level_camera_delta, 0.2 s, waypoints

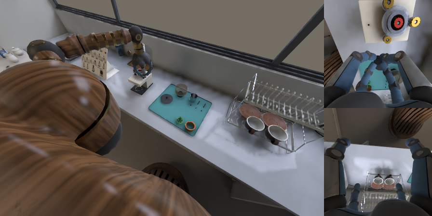R 574 350 -71, 0 100 0, -30 0 95, 195, tips 0 -110 179, 109 0 179, 0 109 179, -109 0 179. L -139 547 709, 4 100 5, -18 -4 98, 19, tips 0 19 178, 20 0 178, 0 -19 178, -19 0 179. Base. Camera 1653, 0 82 57, 100 0 0

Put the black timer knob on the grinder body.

R500500500m500500500r500500500 L452500517500496500485t500489494i483500491m500517491r517500491 B500500500
